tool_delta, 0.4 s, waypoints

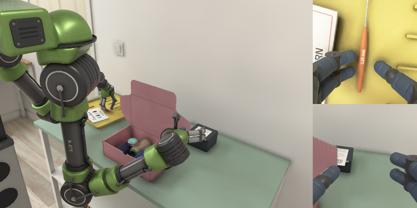R 143 500 775, 63 24 74, 77 -24 -58, 64, tips 0 -41 145, 12 40 147, -12 40 147. L -287 732 1384, 0 100 0, 70 0 72, 23, tips 0 20 145, 12 -19 146, -12 -19 146. Base. Camera 1553, 1 45 89, 100 -2 0

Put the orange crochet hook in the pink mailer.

R500500500500500500501t500500500i500501500m500501500 L500500502500500500486t500493500i500508500m500508500 B500500500
